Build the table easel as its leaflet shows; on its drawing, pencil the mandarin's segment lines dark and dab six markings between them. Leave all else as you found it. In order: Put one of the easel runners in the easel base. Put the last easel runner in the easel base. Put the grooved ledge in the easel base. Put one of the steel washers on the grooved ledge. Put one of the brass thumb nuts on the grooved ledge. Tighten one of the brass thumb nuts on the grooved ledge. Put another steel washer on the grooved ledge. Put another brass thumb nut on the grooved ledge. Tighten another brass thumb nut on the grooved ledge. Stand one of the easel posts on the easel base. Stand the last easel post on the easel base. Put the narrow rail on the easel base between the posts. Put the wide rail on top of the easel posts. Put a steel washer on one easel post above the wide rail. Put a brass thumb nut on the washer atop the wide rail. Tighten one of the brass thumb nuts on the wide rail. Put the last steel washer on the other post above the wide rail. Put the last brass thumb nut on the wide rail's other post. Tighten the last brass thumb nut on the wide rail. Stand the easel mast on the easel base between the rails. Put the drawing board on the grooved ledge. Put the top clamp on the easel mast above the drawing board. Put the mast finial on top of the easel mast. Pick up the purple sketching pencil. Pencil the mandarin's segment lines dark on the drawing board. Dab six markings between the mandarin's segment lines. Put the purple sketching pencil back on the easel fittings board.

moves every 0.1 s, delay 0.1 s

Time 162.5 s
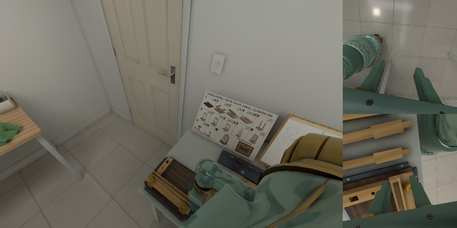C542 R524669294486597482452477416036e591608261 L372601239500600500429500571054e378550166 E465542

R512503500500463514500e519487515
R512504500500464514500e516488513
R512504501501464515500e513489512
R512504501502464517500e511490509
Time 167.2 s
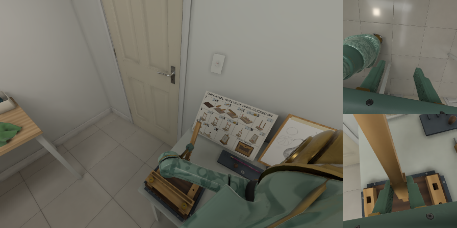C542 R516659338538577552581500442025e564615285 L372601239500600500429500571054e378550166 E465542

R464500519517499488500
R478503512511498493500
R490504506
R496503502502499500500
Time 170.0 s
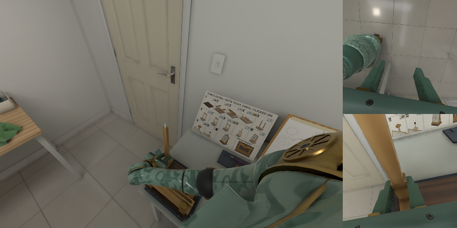C542 R495666350551552569581499442025e533612293 L372601239500600500429500571054e378550166 E465542

R499506500
R499505500
R500505500
R500500500500500500500
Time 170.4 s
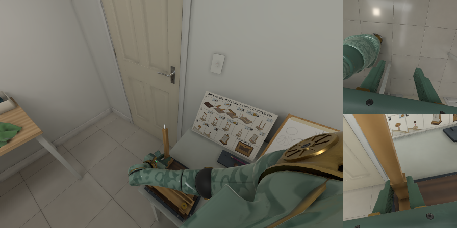C542 R494668350551551569581499441025e531612294 L372601239500600500429500571054e378550167 E465542

hold
R500500501
hold
hold
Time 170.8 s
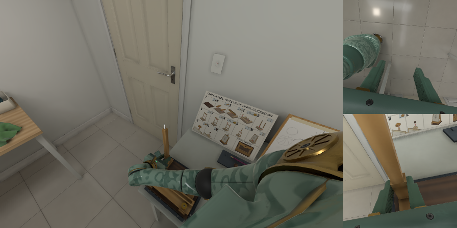C542 R494668350551551569581498441025e531612293 L372601239500600500429500571054e378550167 E465542

R500500501500500500520
hold
hold
hold
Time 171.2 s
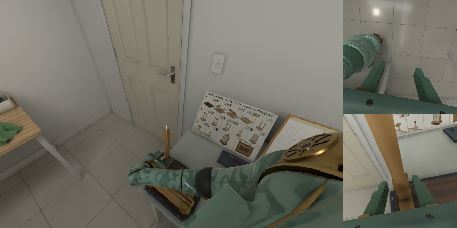C542 R495668350551551569581498441045e531612293 L372601239500600500429500571054e379550166 E465542

R499498498
R493492489
R487486478499500501500
R490484466494500504500
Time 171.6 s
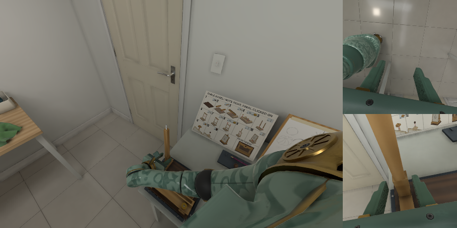C542 R492665347551552569581498442045e531612292 L372601238500600500429500571054e378550166 E465542

R499487459489500507500
R517496459483500511500
R531504463479501514497
R538509465478501515500e554506479
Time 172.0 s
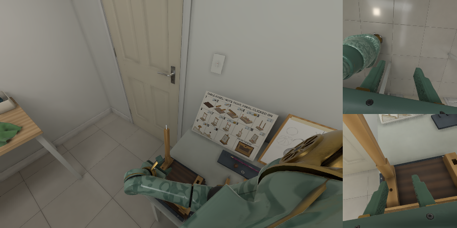C542 R495662331542570557582498442044e539617281 L372601239500600500429500571054e379550167 E465542

R539510466478500515500e556501483
R539510466477500515500
R539510466476500515500
R539509465477500515500
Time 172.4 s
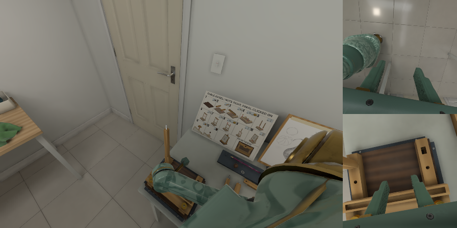C542 R511666316524592530582497443042e562618273 L372601239500600500429500571054e379550166 E465542

R538508465477500516497
R538508464477499516497
R538507464476499516500
R538506464476499516500
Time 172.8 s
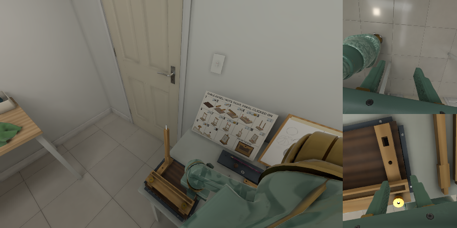C542 R527670301502600498583498445039e587610269 L372601239500600500429500571054e378550166 E465542

R537505465476500517500e545464492
R537507466477500517500e535468490
R534510469478500516500e524475491
R523514480486500511500
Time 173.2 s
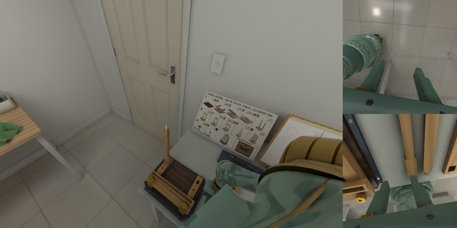C542 R542673287478591466584499446039e606595266 L372601239500600500429500571054e378550166 E465542

R510516491493500505500
R503511497
R501505499
hold
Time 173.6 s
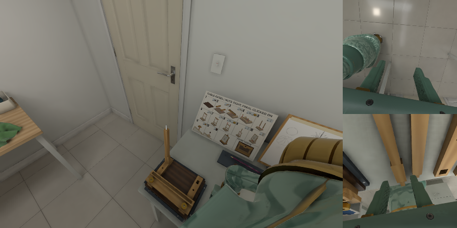C542 R547678283472586457584500446039e608594264 L372602239500600500429500571054e379550166 E465542

hold
hold
hold
R497501497500501500500
R494502493499502501500
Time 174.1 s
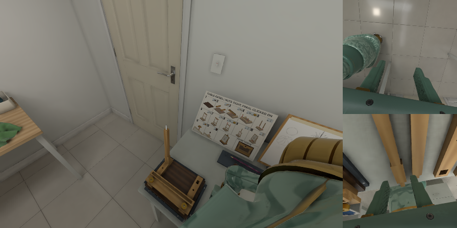C542 R547679283472586457584500446039e608594264 L372602239500600500429500571054e378550166 E465542

R495502493
hold
R499500499
hold
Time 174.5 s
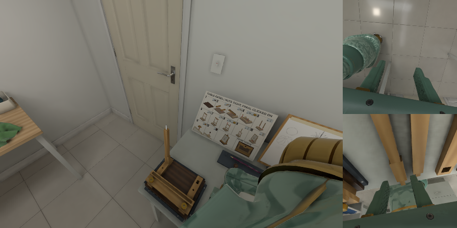C542 R545680281471585456583500444039e607595263 L372602239500600500429500571054e378550166 E465542

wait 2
R500507500
R501514500
R501517500
R501516500
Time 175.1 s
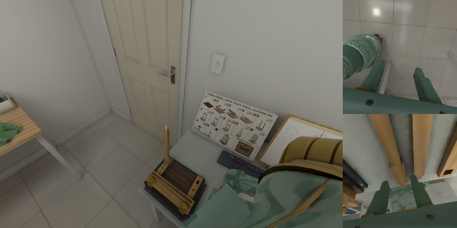C542 R545682281471585456583500444039e605596263 L372602239500600500429500571054e378550166 E465542

R500516500
R500515500
R500509500e494506496
R500503500
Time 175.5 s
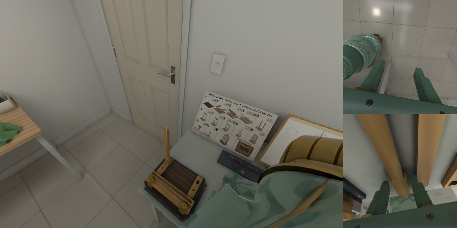C542 R545689281471585456583500445039e602599263 L372602239500600500429500571054e378550166 E465542

hold
hold
R501500500501500500461
hold
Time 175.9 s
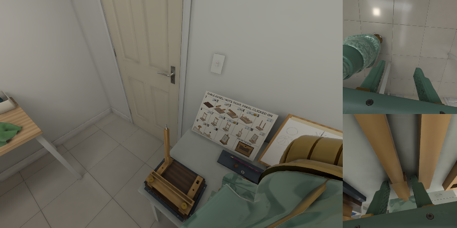C542 R545690281471585456583500445039e601600262 L372601239500600500429500571054e378550166 E465542

hold
hold
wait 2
R500478500
R499456500
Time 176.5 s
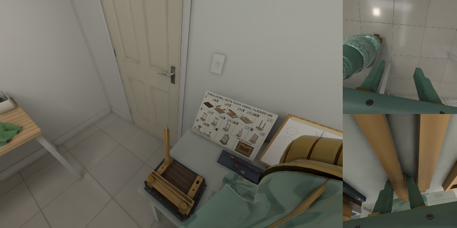C542 R545689281471585457583501444025e601600261 L372601239500600500429500571054e378550166 E465542

R499446500e526473506
R499450499499500500500e522475507
R499468499
hold
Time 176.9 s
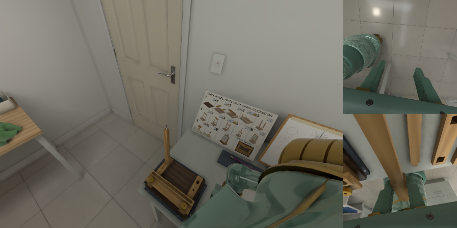C542 R545668281471586458583501444025e611590263 L372601239500600500429500571054e378550166 E465542

R500498500
hold
hold
B500503494
B501508485
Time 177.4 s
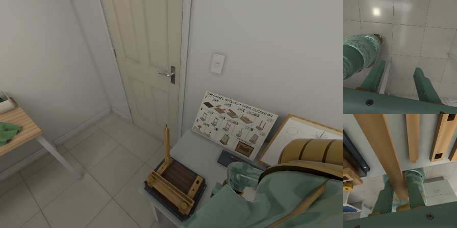C542 R545667281471585457583500444025e612588264 L372601239500600500429500571054e378550166 E465542

B501515474
B502521464
B502526454
B503531445
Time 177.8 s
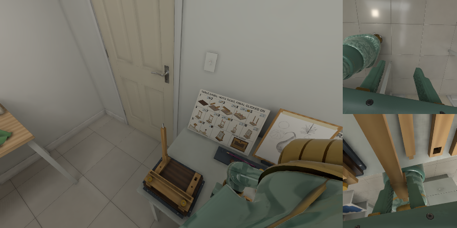C542 R545667281471585457583500444025e612588264 L372601238500600500429500571054e378550166 E465542

B504535437
B505539430
B505542425
B505544421
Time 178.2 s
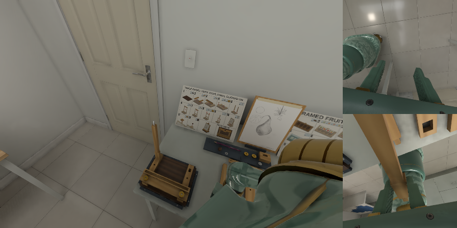C542 R545667281471585457583500444025e612588264 L372601239500600500429500571054e378550166 E465542

B506545419
B506546419
B506545420
B505543422
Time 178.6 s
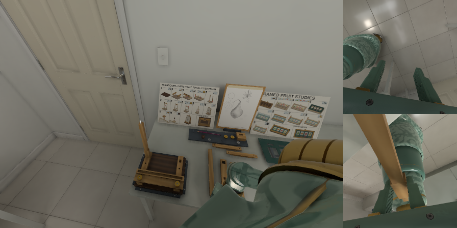C542 R545667281471585457583500444025e612588264 L372601239500600500429500571054e378550167 E465542

B505541426
B504539431
B504535438
B503530446
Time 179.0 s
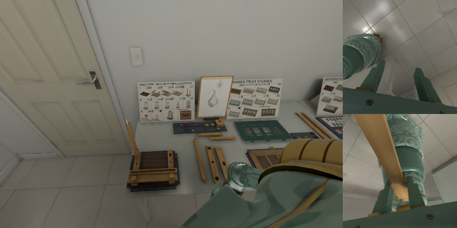C542 R545667281471585457583500444025e612588264 L372601239500600500429500571054e378550166 E465542

B502525455
B502520465
B501514476
B501507487
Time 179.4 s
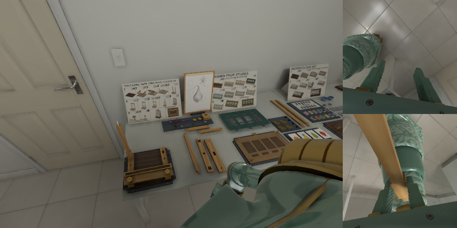C542 R545667281471585457583500444025e612588264 L372601239500600500429500571054e379550167 E465542

hold
hold
hold
hold
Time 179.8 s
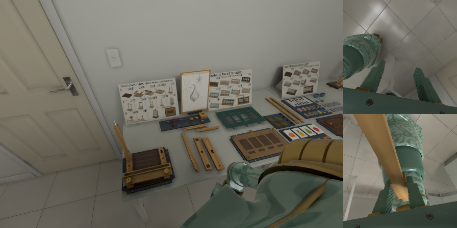C542 R545667281471585457583500444025e612588264 L372601238500600500429500571054e378550166 E465542

hold
hold
hold
R492497513507498502500
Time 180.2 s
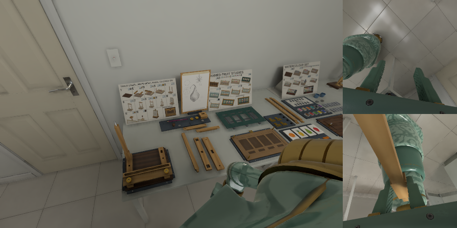C542 R545667281471585457583500444025e612588264 L372601239500600500429500571054e379550166 E465542

R482494527515496504500
R475491538521494505500e491512500
R473489543524493504500e487515500
R471488546526492503500e484517502
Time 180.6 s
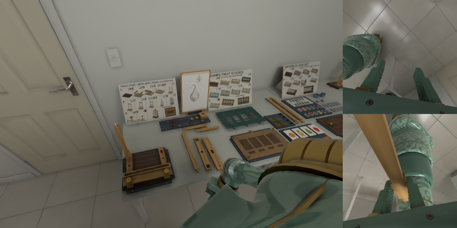C542 R538665290469590471586514450025e610591265 L372601239500600500429500571054e378550166 E465542

R471488547526492503500e482518503
R471488547526492502500e481519505
R471487547527492500500e479520507
R471486547527492499500e476520508
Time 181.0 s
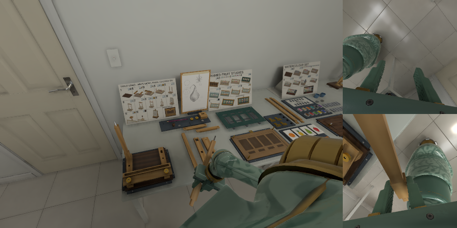C542 R526661310467594502590532470025e603598267 L372601239500600500429500571054e378550166 E465542

R472486547526492498500e475519509
R472487546526492496500e473517512
R471488546526493495500e472516514
R471491547526493494500e471515515
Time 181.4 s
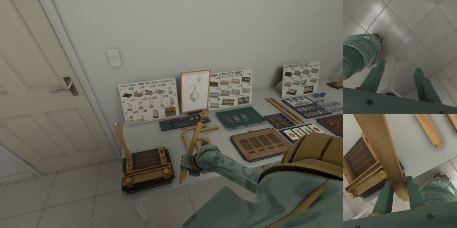C542 R514655330468589533593536494025e593606272 L372601239500600500429500571054e378550166 E465542

R472495547526494493500
R472501546526495491500
R472505545526495490500
R473509544525496490500
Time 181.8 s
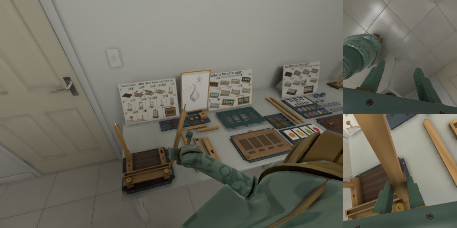C542 R502653350473574561596524514025e580612279 L372601239500600500429500571054e378550166 E465542

R475511541523496490500
R481512529517497492500
R489511516511498494500
R496508506
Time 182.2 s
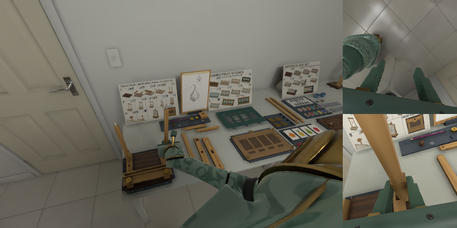C542 R491657366478555581597504524025e566615286 L372601238500600500429500571054e379550166 E465542

R499504502502500499500
hold
hold
hold
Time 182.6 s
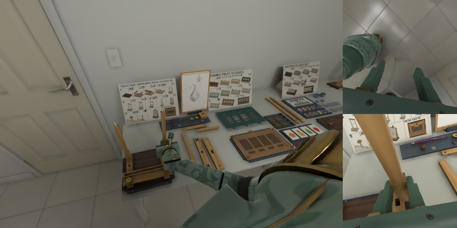C542 R490659368479552583597500524025e563615287 L372601239500600500429500571054e378550166 E465542

R491504496
R482507493
R484505494
R492502497
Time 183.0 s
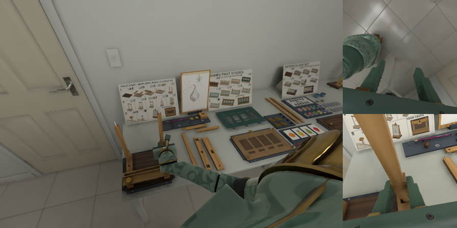C542 R485661366479552583597500524025e560616286 L372601239500600500429500571054e378550166 E465542

hold
hold
hold
hold
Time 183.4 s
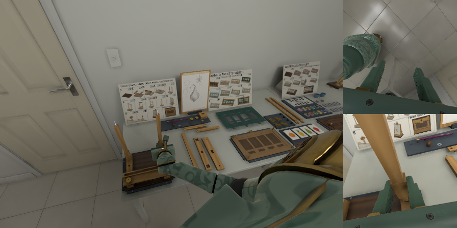C542 R484662366479552583597500524025e558616286 L372601239500600500429500571054e378550166 E465542

hold
R501500500
R501501500
R500503500
R500504500
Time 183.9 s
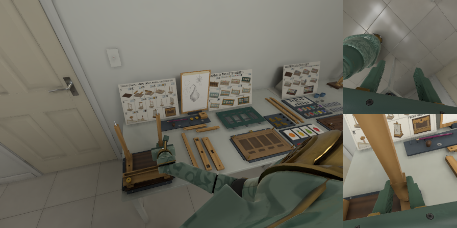C542 R484662366479552583597500524025e558616286 L372601239500600500429500571054e378550166 E465542

R500506501
R500506500
R500505500
R500505500
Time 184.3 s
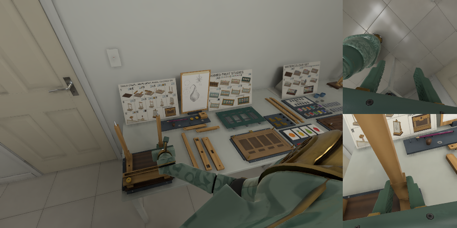C542 R484664366479552583597500524025e557616286 L372601239500600500429500571054e378550166 E465542

R500505500
R500505500
R500505500
R500506500
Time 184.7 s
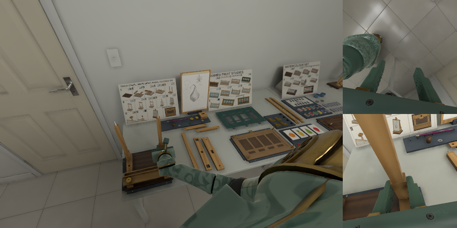C542 R484667366479552583597500524025e556616286 L372601239500600500429500571054e378550166 E465542

R500505500
R500500500
hold
hold
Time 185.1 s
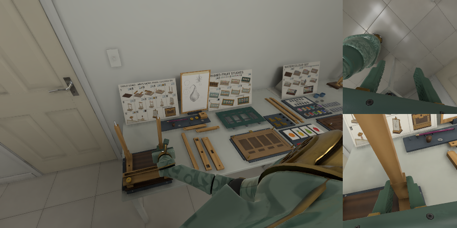C542 R484668366479551583597500524025e556616287 L372601239500600500429500571054e378550167 E465542

hold
hold
R500500500500500500520
hold
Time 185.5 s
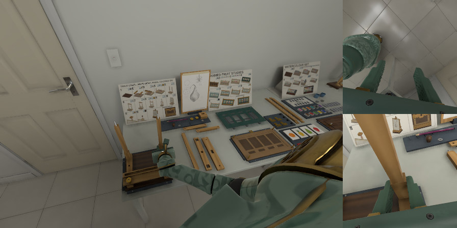C542 R484668366479552583597500524025e556616287 L372601239500600500429500571054e378550166 E465542

hold
hold
R501497497
R504490486
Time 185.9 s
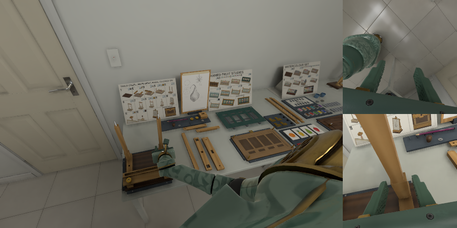C542 R484668366479552583597500524045e556616286 L372601239500600500429500571054e378550166 E465542

R510485475498500499500
R522485470492500498500
R534489474485500497500
R545499486479501495500
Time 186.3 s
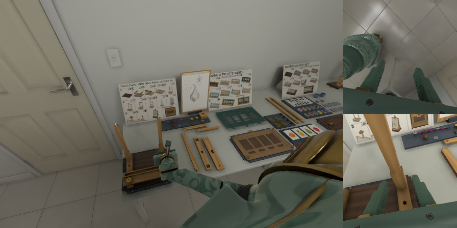C542 R489663357480556580597500524045e564616281 L372601239500600500429500571054e379550166 E465542

R550507498474501494500
R552511504472501494500
R553513505471500494500
R553512505471500493500
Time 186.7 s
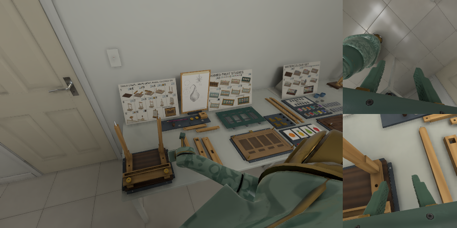C542 R509665354486581557597501523045e578612284 L372601239500600500429500571054e378550166 E465542

R553511506471501493500
R553510506471501493500
R553510505471501493503e503484528
R553511505472501493500e494488527
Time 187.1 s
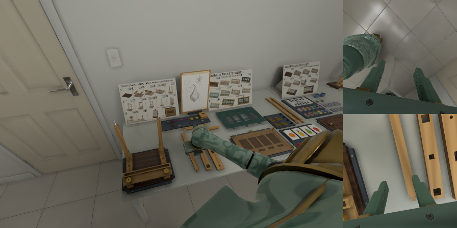C542 R531670357495598520597501522045e585603296 L372601239500600500429500571054e378550166 E465542

R548514504474501494500
R531516502483501496500
R513516500492501498500
R503511500
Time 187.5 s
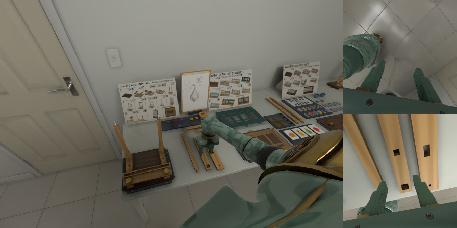C542 R549676358503599485598501521048e581600305 L372601238500600500429500571054e378550166 E465542

R501505500499500499500
hold
hold
hold
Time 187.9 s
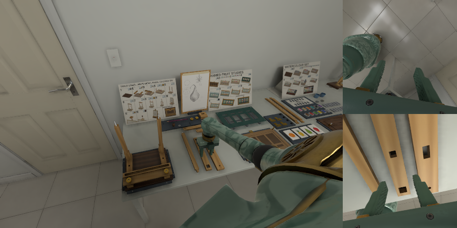C542 R550679359504598483598500521048e579600307 L372601239500600500429500571054e378550166 E465542

R500501499
R500507498
R499515498500501500500
R498518498
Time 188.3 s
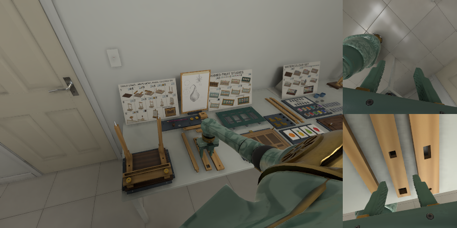C542 R550681358504598483598500521048e578601307 L372601239500600500429500571054e378550166 E465542

R499518499
R500517500
R500516500
R500510499
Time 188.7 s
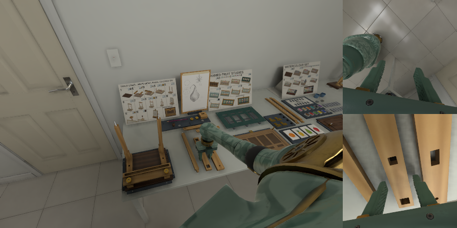C542 R550689358504598482598500520048e573602307 L372601239500600500429500571054e378550166 E465542

R500503500
hold
R500500500500500500460
R500500500500500500460
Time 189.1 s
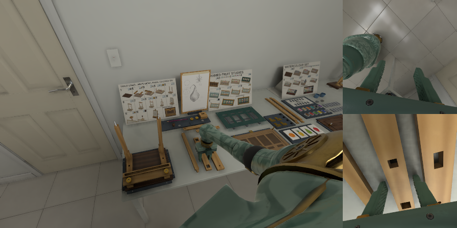C542 R549691358504598483598500520048e572603308 L372601239500600500429500571054e378550166 E465542

R501500500500500500460
R500500500500500500490
R501500500500500500490
R500500499500500500490
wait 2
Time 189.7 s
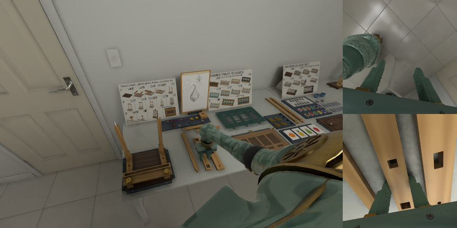C542 R549691358504598483598500520033e572603308 L372601239500600500429500571054e378550166 E465542

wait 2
R499484500
R496469500501502500500
R488459498501508500500
R478456495501514500500
